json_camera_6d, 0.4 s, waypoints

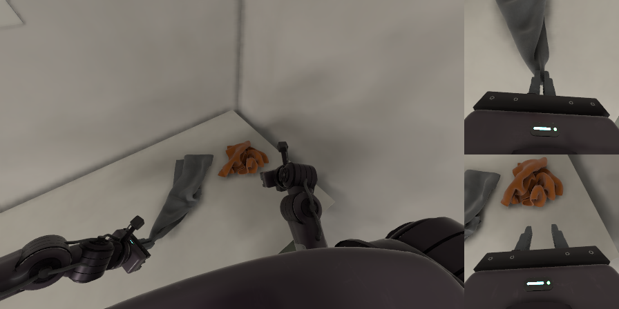R 135 77 642, -14 10 98, 97 -20 16, 40. L -271 290 573, 14 32 94, 77 57 -31, 6. Base. Head -15 52. Camera 1513, 0 -62 -79
{"right": {"position": [0.135, 0.077, 0.642], "rotation": [-0.215, -0.974, 0.068, 0.966, -0.201, 0.162], "gripper": 0.040}, "left": {"position": [-0.271, 0.290, 0.573], "rotation": [0.628, -0.761, 0.162, 0.765, 0.566, -0.307], "gripper": 0.006}, "base": [0.000, 0.000, 0.000], "head": [-0.262, 0.907]}

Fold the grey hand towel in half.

{"right": {"position": [0.135, 0.077, 0.642], "rotation": [-0.214, -0.974, 0.069, 0.966, -0.201, 0.163], "gripper": 0.040}, "left": {"position": [-0.270, 0.282, 0.573], "rotation": [0.646, -0.750, 0.142, 0.750, 0.589, -0.300], "gripper": 0.007}, "base": [0.000, 0.000, 0.000], "head": [-0.260, 0.908]}
